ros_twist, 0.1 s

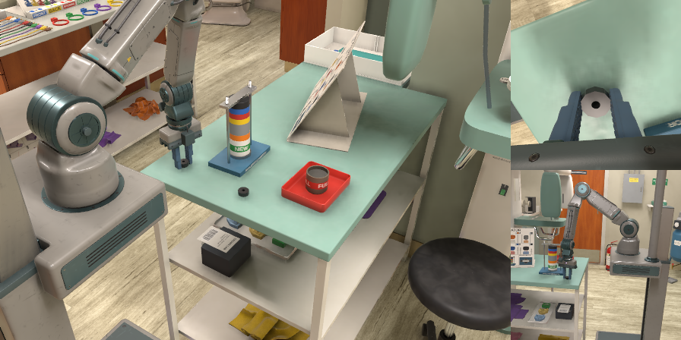R 446 68 15, 0 0 -100, 97 -26 0, 28. Base. Camera -455 -750 820, 69 44 -57, 54 -84 0

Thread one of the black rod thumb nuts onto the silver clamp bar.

twist: {linear: {x: 0.000, y: 0.000, z: 0.000}, angular: {x: 0.00, y: 0.00, z: 0.00}}
gripper: {position: 0.018}
cmd_vel: {linear: {x: 0.000, y: 0.000}, angular: {z: 0.00}}
